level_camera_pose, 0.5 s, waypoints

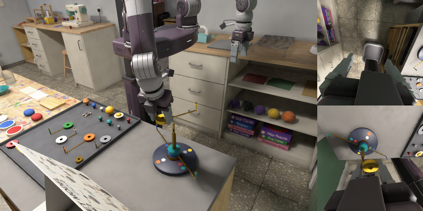R -14 411 602, 14 95 29, -90 0 44, 47. L 352 338 970, 0 100 0, -67 0 -74, 94. Base. Camera 621, -3 51 86, 100 6 0
R497603401514595529410500544047 L588585492500600500433500426094 B500500500

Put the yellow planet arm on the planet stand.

R506604402514595529410500544037
